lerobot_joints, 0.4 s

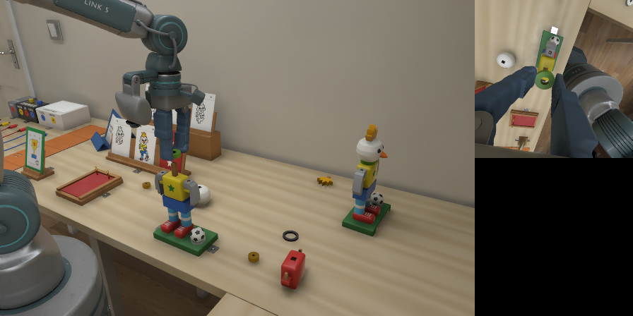R joints -11 -6 122 -2 69 -116, 357 55 986, -8 -6 -99, -79 -61 10, 31. Torso joints 28. Camera 258 -709 1329, 29 86 -43, 94 -33 -3
{"j1.pos": -11.3, "j2.pos": -5.9, "j3.pos": 121.8, "j4.pos": -2.5, "j5.pos": 69.3, "j6.pos": -115.6, "grip.pos": 35, "t1.pos": 28.4}

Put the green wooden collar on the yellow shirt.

{"j1.pos": -11.6, "j2.pos": -5.4, "j3.pos": 122.3, "j4.pos": -2.8, "j5.pos": 68.7, "j6.pos": -115.1, "grip.pos": 24, "t1.pos": 28.4}
